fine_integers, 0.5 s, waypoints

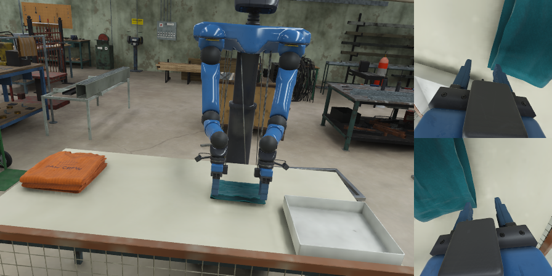R 636 -123 61, 21 0 -98, 98 0 21, 52. L 638 84 61, 21 0 -98, -98 -1 -21, 52. Base. Camera 1819 -109 736, -94 -5 -35, -8 99 6
63606,-12285,6117,21078,21154,2227,5229,63793,8441,6111,-21165,21046,-2275,5185,0,0,0

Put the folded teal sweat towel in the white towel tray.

58815,-11757,6962,21077,21156,2219,5230,59063,7864,6999,-21168,21048,-2263,5185,-12,12,2
